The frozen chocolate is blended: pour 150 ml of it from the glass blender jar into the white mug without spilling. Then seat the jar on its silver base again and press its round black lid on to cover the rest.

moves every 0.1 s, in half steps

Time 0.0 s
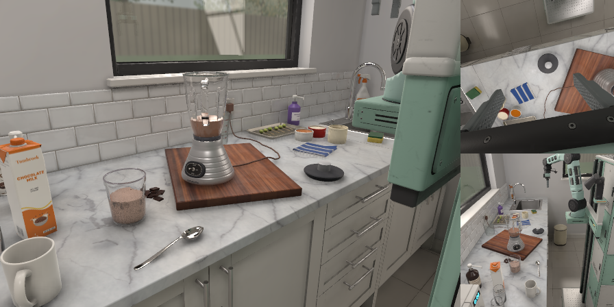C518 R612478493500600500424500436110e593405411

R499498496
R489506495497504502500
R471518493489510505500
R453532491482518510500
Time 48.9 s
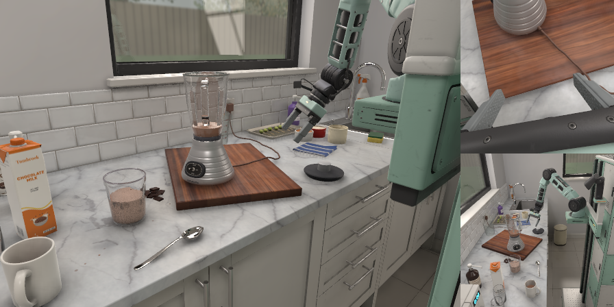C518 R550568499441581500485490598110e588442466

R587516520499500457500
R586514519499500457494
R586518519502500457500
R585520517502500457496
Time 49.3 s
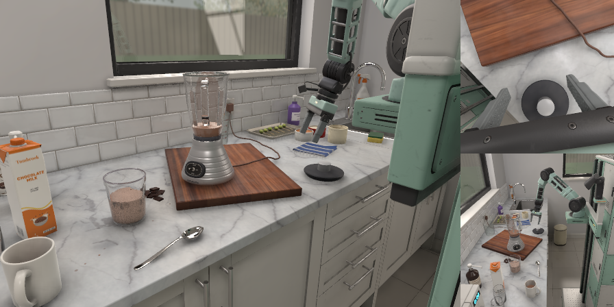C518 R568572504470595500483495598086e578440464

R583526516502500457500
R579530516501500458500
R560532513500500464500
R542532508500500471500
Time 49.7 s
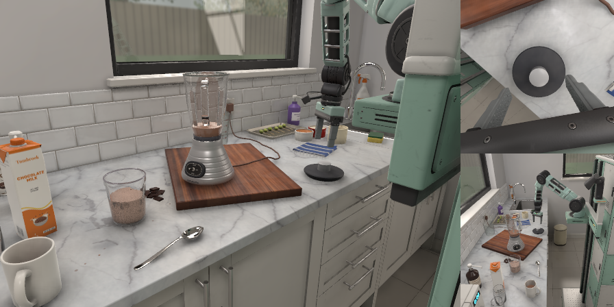C518 R582578507495600500482499598086e567446466

R520522501500500483500
R508508497502500492500
R501500497
hold
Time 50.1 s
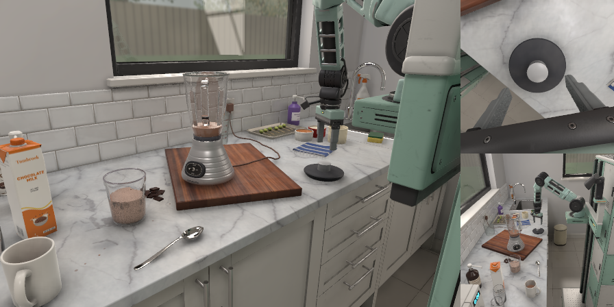C518 R584580508500600500482500598086e563449467

hold
R501524497500500500493
R502550499500500500486
R503568498
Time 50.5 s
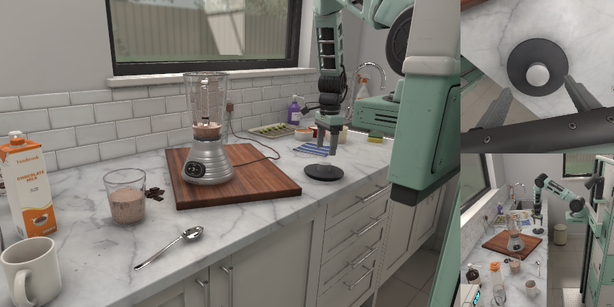C518 R584586508500600500482500598072e564452469

R503568501501500502484
R501560497
R502550499500500500496
R501540497
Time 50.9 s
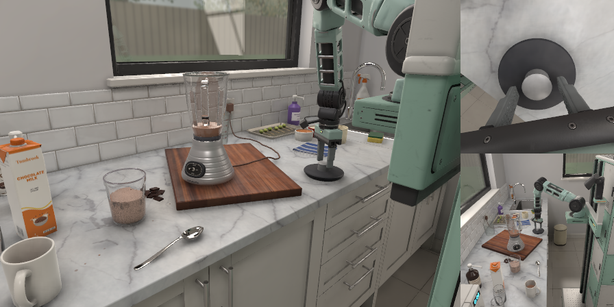C518 R584598508500600500482500598062e567461474

R501534497
R501520497
hold
hold
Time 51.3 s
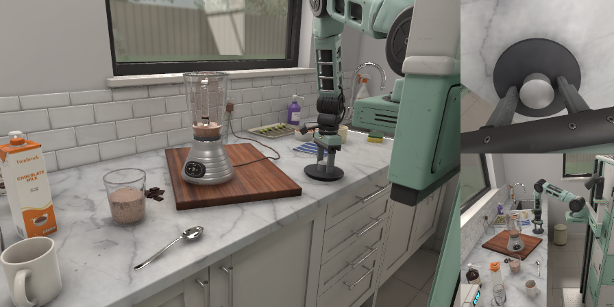C518 R585602508500600500482500598062e567465476

R499496498503500501460
R499496498500500500460
R501496497500500500460
hold
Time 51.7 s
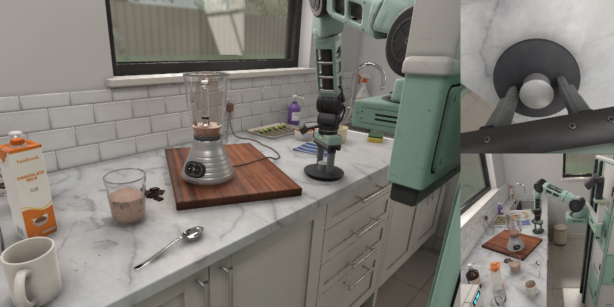C518 R584601508500600500482500598052e567465476

R501498497
R499498498500500500460
R499498498500500500490
R499498498503500501490
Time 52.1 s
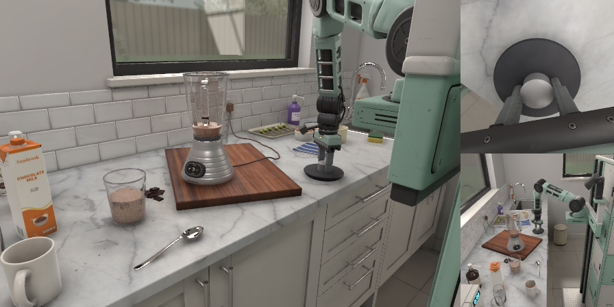C518 R584601508500600500482500598044e567465476

R501498497503500501490
hold
R501498497500500500500
hold
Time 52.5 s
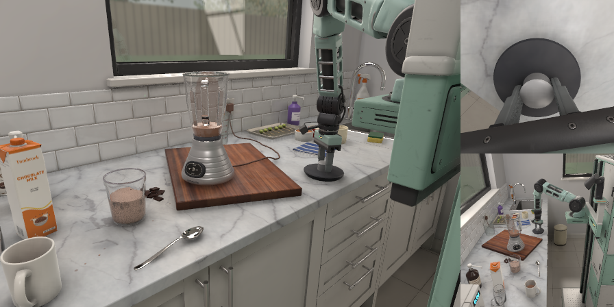C518 R584601508500600500482500598044e568465476

hold
hold
R498476497
R495452496
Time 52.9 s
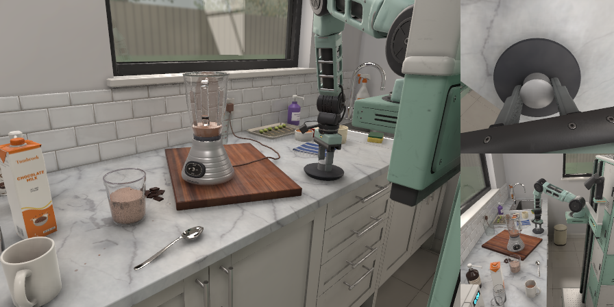C518 R584599508500600500482500598044e567464476

R485422496500494500500
R473406492500490500500e459432455
R460392488500488500500
R452388487500486500500
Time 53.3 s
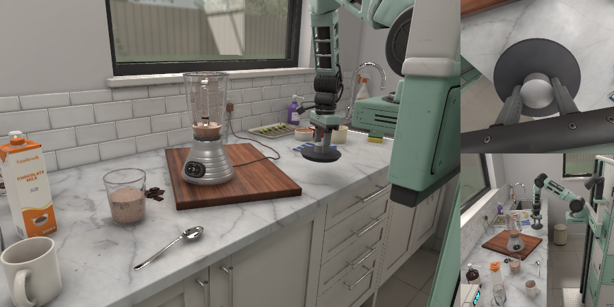C518 R579581507500600500476499597044e561451468

R447386486500486500500
R444388485500486500500
R440390483500486500500
R437392483499486498500
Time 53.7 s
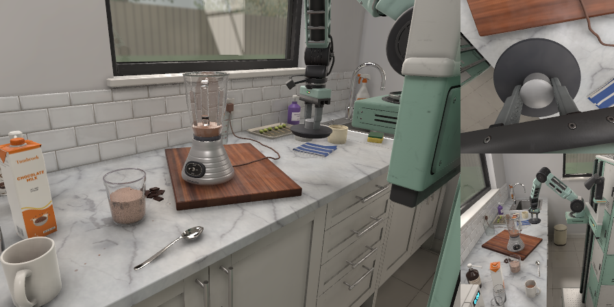C518 R569563505500600501468499595044e553437454

R433396483499486498500
R430398483500486500500
R427400482500484500500
R424400482500484500500
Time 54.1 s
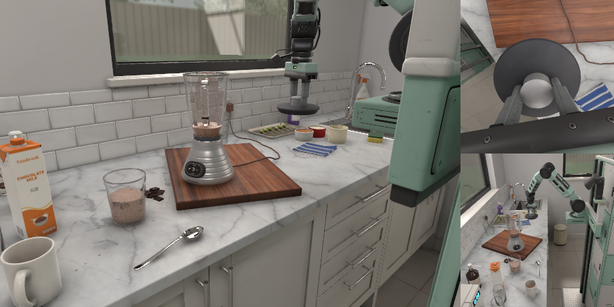C518 R554541502500600500457500590044e549426439

R422404481500486500500
R418410479500486500500
R413412480500486500500
R409416477500484500500
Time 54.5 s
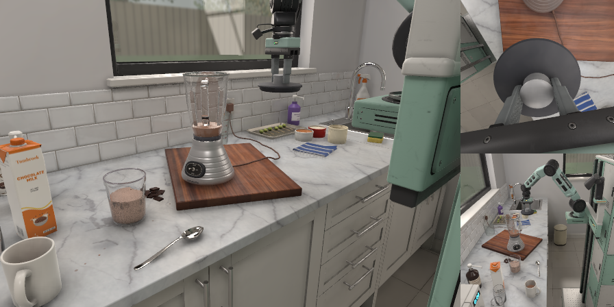C518 R540526499500600501450500587044e547420427

R409420477498486501500
R404424476498486501500
R398430475500486500500
R395438475500486500500
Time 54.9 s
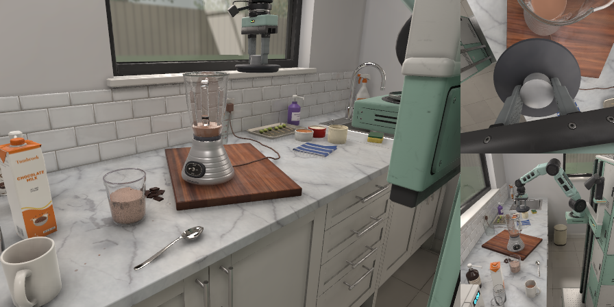C518 R519510494500600500441500581044e545418420

R390448474500486500500
R387460473500486500500
R381474472501484502500
R384488473501486502500
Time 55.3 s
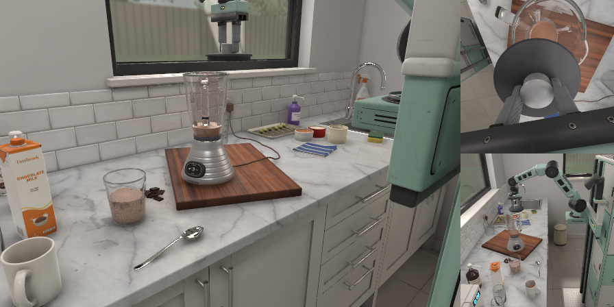C518 R497503490500600500433500575044e538421418

R400506474500488500500
R422520481500490500500
R453532488
R479536495
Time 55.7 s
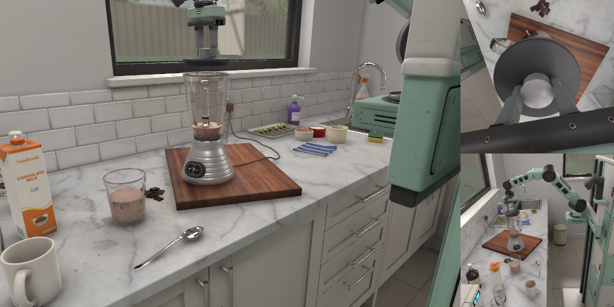C518 R483507487501600500429500571044e530427419

R498524497
R502508496
hold
hold
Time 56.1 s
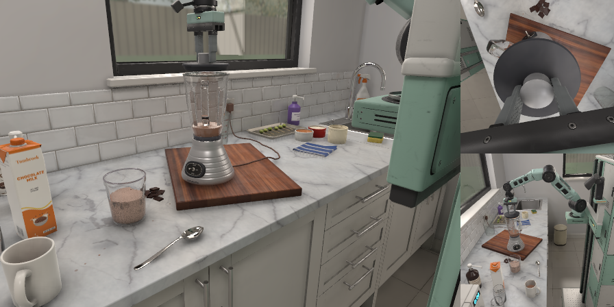C518 R483510487500600500429500571044e529428419

hold
hold
hold
R503498498
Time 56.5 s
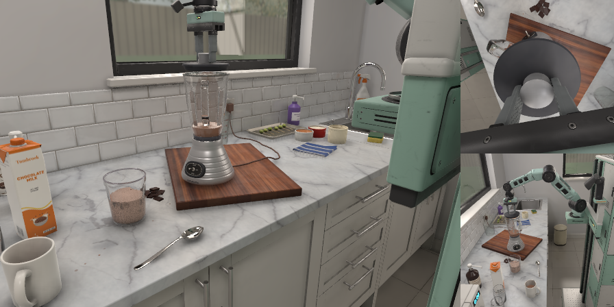C518 R483510487500600500429500571044e529428419

R504498499
hold
hold
hold
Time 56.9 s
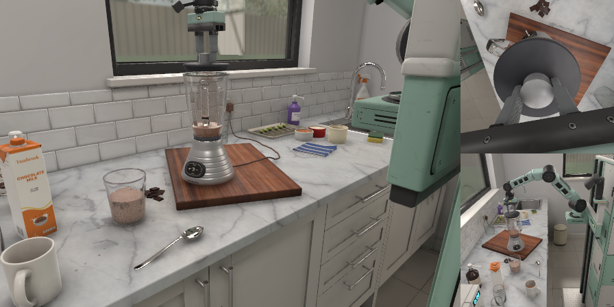C518 R483510487500600500429500571044e530428419

R501504497
R499510498
R498516497500498500500
R501516497
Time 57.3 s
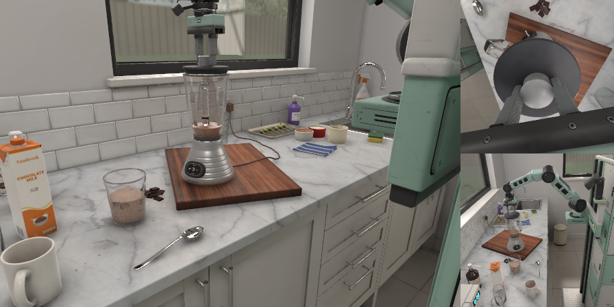C518 R483512487500600500429500570044e529428420

R501516497
R502512499
R501506497
hold
